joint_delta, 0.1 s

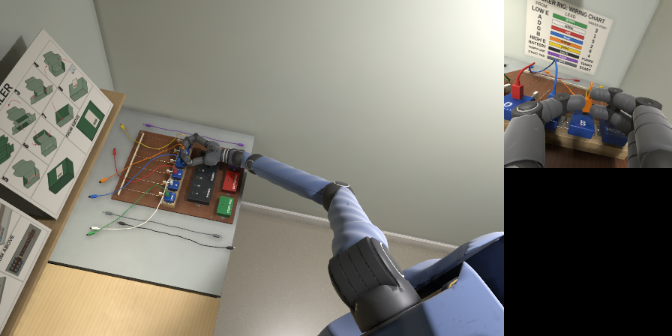R joints -38 32 48 58 -1 37 123, 177 -1142 87, 81 -58 -7, -55 -80 24, 6, tips 0 -15 159, 15 12 160, -15 14 161. Torso joints 933. Base. Camera 505 -137 1557, -32 -45 -83, -90 42 12

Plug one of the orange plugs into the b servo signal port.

R503501498494500503498494t500504498i500497499m500497499 B500500500
